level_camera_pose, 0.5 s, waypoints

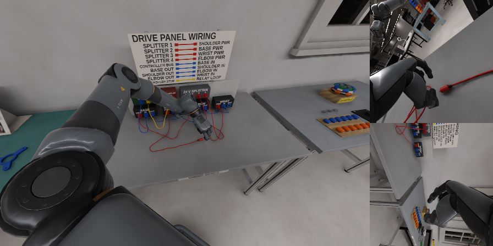R 577 315 130, 68 63 37, -33 -19 93, 17, tips 16 23 123, 26 69 125, 6 44 75, -13 40 67. L 111 551 464, 24 97 7, -57 9 82, 16, tips 17 -24 108, 26 -68 109, 6 -44 75, -13 -40 66. Base. Head 30 44. Camera 598, 0 70 72, 100 0 0
R644579282568563537467481593017t500500500i500500500m500500500r500500500 L528638366524597507443509582016t500500500i500500500m500500500r500500500 B500500500 E500500

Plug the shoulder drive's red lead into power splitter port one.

L526642366525597504442512581009t501495499i500505498 E499500
